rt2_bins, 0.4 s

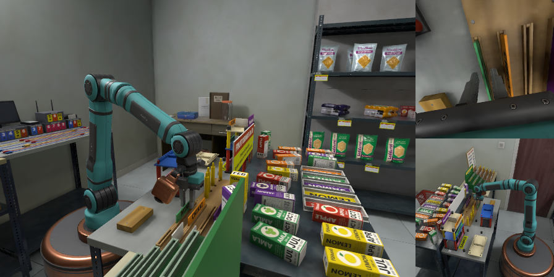R 665 196 35, 0 0 -100, 83 56 0, 24. Base. Camera 1304 -169 458, -79 56 -24, 57 82 1

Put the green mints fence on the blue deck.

0 128 128 128 129 127 128 255 128 128 128
